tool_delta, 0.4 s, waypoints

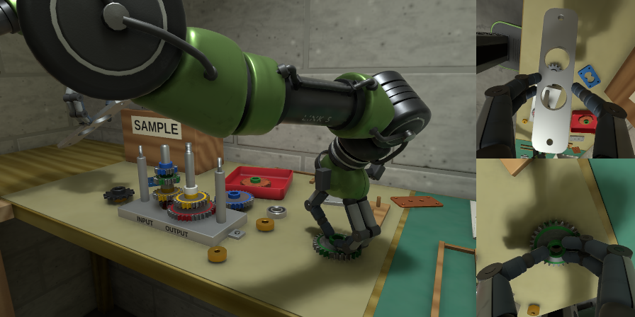R 155 277 488, 0 100 0, 50 0 -87, 16, tips 0 -17 127, 12 17 130, -12 15 130. L -313 96 732, 2 100 -4, 39 3 92, 47, tips 0 33 145, 12 -29 146, -12 -34 146. Base. Camera 286, 0 26 97, 100 2 0

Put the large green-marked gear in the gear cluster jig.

R498498456500500501484t500509496i500490496m500491496 L499500500500500500485t500474492i500517495m500527492 B500500500
